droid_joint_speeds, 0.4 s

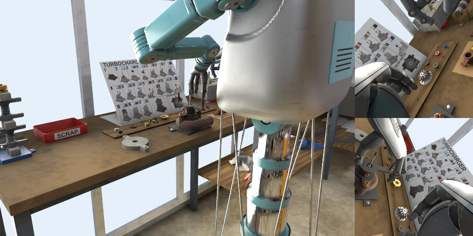R joints 19 46 -20 123 57 -76 -5, 404 -216 202, 0 0 -100, 71 70 0, 11, tips 15 29 124, 15 65 125, 6 44 75. L joints 63 12 -93 107 24 -79 76, 385 -58 146, 0 0 -100, -92 39 0, 74, tips 15 -4 124, 23 -92 126, 6 -94 125. Torso joints 455. Base. Camera -413 838 406, 69 -66 -30, -69 -72 0

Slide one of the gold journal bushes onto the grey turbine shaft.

[0.00, 0.00, 0.00, 0.01, 0.00, -0.01, 0.00, 0.88, 0.000, 0.000, 0.000, 0.000, 0.000, 0.000, 0.000, 0.000, 0.000, 0.26, 0.50, 0.22, 0.17, 0.41, 0.16, -0.33, 0.56, 0.000, -0.035, 0.000, 0.001, 0.040, 0.001, 0.000, 0.039, 0.000, -0.003, 0.000, 0.000, 0.000]
